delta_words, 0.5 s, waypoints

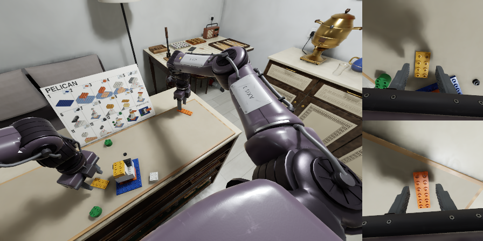R 7 525 613, 0 100 0, 48 0 88, 50. L -330 525 180, 0 100 0, 20 0 98, 50. Base. Camera 581, 0 73 68, 100 0 0

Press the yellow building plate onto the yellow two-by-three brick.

R left 2 up 1 near 3 tipaway 0 L left 1 near 1 tipaway 0 B500500500
